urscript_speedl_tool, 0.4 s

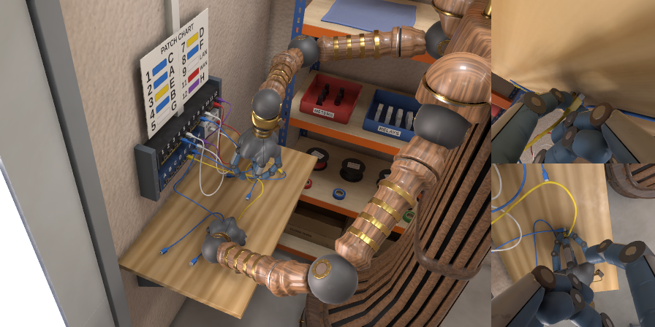R 77 958 1033, -6 100 7, 15 8 -99, 0, tips 0 20 151, 34 0 179, 0 -24 107, -34 0 179. L 14 1226 1033, 16 61 78, -30 78 -55, 0, tips 0 -21 146, 15 0 181, 0 24 105, -11 0 180. Base. Camera 1254, 3 66 75, 100 -5 0

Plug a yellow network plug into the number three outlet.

speedl(in_tool([0.000, 0.000, 0.000, 0.00, 0.00, 0.00]), a=5) # right
rq_move(255) # right
set_thumb([0.000, -0.001, -0.006]) # right
set_index([0.000, 0.000, 0.000]) # right
set_middle([0.000, 0.000, 0.000]) # right
set_ring([0.000, 0.000, 0.000]) # right
speedl(in_tool([0.000, 0.000, 0.000, 0.00, 0.00, 0.00]), a=5) # left
rq_move(255) # left
set_thumb([0.000, 0.000, 0.000]) # left
set_index([0.000, 0.000, 0.000]) # left
set_middle([0.000, 0.000, 0.000]) # left
set_ring([0.000, 0.000, 0.000]) # left
set_base([0.000, 0.000, 0.000])
